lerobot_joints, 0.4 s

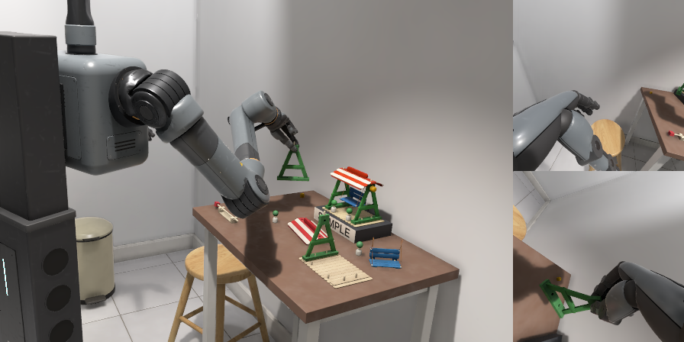R joints 26 30 -26 110 2 -72 -6, 658 -207 215, 45 -49 -75, 81 57 11, 1, tips 16 38 123, 24 56 125, 6 56 124, -13 42 57. L joints -20 51 17 131 75 -59 35, 468 302 185, 5 -64 -77, -100 -9 1, 96, tips 17 13 122, 29 -106 123, 6 -107 125, -18 -107 121. Torso joints 657. Base. Camera -624 -963 579, 79 55 -29, 58 -81 5
{"right_j1.pos": 25.8, "right_j2.pos": 29.9, "right_j3.pos": -26.1, "right_j4.pos": 109.6, "right_j5.pos": 1.7, "right_j6.pos": -72.0, "right_j7.pos": -6.4, "right_grip.pos": 2, "right_thumb_x.pos": 16.2, "right_thumb_y.pos": 38.1, "right_thumb_z.pos": 123.0, "right_index_x.pos": 24.3, "right_index_y.pos": 56.0, "right_index_z.pos": 124.9, "right_middle_x.pos": 5.6, "right_middle_y.pos": 56.1, "right_middle_z.pos": 124.0, "right_ring_x.pos": -13.5, "right_ring_y.pos": 42.2, "right_ring_z.pos": 57.2, "left_j1.pos": -20.1, "left_j2.pos": 51.3, "left_j3.pos": 16.9, "left_j4.pos": 131.3, "left_j5.pos": 74.7, "left_j6.pos": -58.7, "left_j7.pos": 34.8, "left_grip.pos": 100, "left_thumb_x.pos": 16.9, "left_thumb_y.pos": 12.7, "left_thumb_z.pos": 122.0, "left_index_x.pos": 29.1, "left_index_y.pos": -106.0, "left_index_z.pos": 123.5, "left_middle_x.pos": 5.6, "left_middle_y.pos": -106.9, "left_middle_z.pos": 124.6, "left_ring_x.pos": -18.0, "left_ring_y.pos": -107.0, "left_ring_z.pos": 121.0, "t1.pos": 656.9, "forward.pos": 0.0, "left.pos": 0.0, "turn_left.pos": 0.0}

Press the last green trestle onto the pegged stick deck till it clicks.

{"right_j1.pos": 12.1, "right_j2.pos": 43.5, "right_j3.pos": -8.1, "right_j4.pos": 127.7, "right_j5.pos": 27.2, "right_j6.pos": -67.0, "right_j7.pos": -22.2, "right_grip.pos": 0, "right_thumb_x.pos": 23.2, "right_thumb_y.pos": 73.1, "right_thumb_z.pos": 105.0, "right_index_x.pos": 22.3, "right_index_y.pos": 34.0, "right_index_z.pos": 114.9, "right_middle_x.pos": 5.6, "right_middle_y.pos": 39.9, "right_middle_z.pos": 115.2, "right_ring_x.pos": -13.5, "right_ring_y.pos": 43.2, "right_ring_z.pos": 56.2, "left_j1.pos": -20.1, "left_j2.pos": 51.3, "left_j3.pos": 16.9, "left_j4.pos": 131.3, "left_j5.pos": 74.6, "left_j6.pos": -58.7, "left_j7.pos": 34.8, "left_grip.pos": 100, "left_thumb_x.pos": 16.8, "left_thumb_y.pos": 12.6, "left_thumb_z.pos": 122.0, "left_index_x.pos": 29.1, "left_index_y.pos": -105.9, "left_index_z.pos": 123.5, "left_middle_x.pos": 5.6, "left_middle_y.pos": -106.9, "left_middle_z.pos": 124.6, "left_ring_x.pos": -18.0, "left_ring_y.pos": -107.0, "left_ring_z.pos": 121.0, "t1.pos": 656.9, "forward.pos": 0.0, "left.pos": 0.0, "turn_left.pos": 0.0}
